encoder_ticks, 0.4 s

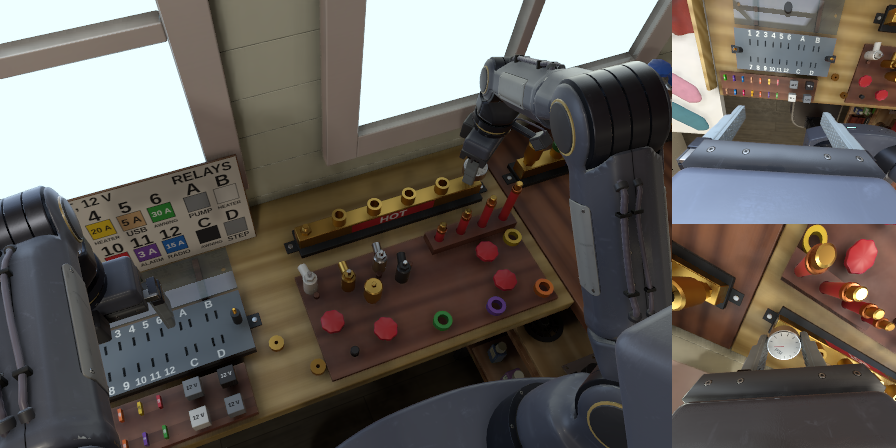R joints -20 48 -43 84 14 54 126, 534 -282 72, 0 0 -100, -58 82 0, 45. L joints 1 -5 -8 102 -21 80 -6, 337 350 277, 0 0 -100, 0 -100 0, 110. Torso joints 496. Base. Camera 38 193 884, 49 -19 -85, -35 -94 1
1824,2590,1555,3006,2202,2658,3477,45,2058,1990,1952,3211,1811,2960,1978,110,496,0,0,2048

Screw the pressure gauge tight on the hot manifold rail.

1826,2589,1558,3005,2198,2659,3466,57,2058,1990,1952,3211,1811,2960,1978,110,496,0,0,2048
